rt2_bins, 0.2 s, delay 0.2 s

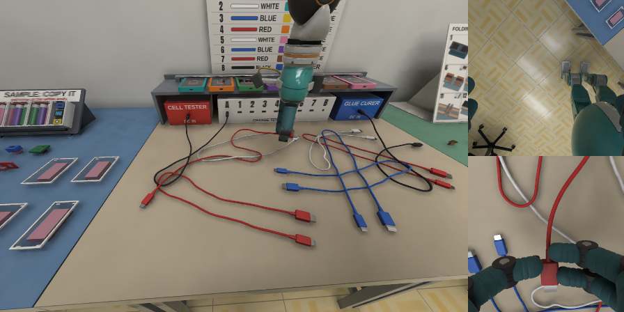R 303 -366 58, -1 0 -100, 46 -89 0, 7, tips 0 -11 129, 12 10 131, -12 16 130. L 346 331 489, 0 0 -100, 0 -100 0, 126, tips 0 75 145, 12 -74 147, -12 -74 147. Base. Head -46 39. Camera 168 -61 252, 54 -56 -63, -72 -70 0

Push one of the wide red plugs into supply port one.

0 143 132 129 128 128 190 255 128 128 128 128 128 128 128 128 128 128 128 128 128 128 128 0 128 128 128 128 128 128 128 128 128 128 128 128 128 128
